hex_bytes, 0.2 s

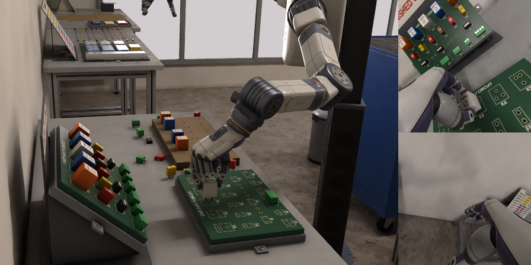R -144 227 1930, 0 100 0, -99 0 17, 96, tips 15 -12 123, 21 106 124, 4 106 125, -13 107 122, -28 104 102. L 38 480 985, 1 100 0, 97 -1 26, 16, tips 15 -25 124, 15 -66 126, 7 -45 63, -11 -42 56, -22 -42 51. Base. Camera 554, 1 35 94, 100 -4 0

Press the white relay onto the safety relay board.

800800800800800800000800800800800800800800800800800800800800800800800800800800800800FD4800800800800800800800800800800800800800800800800800800
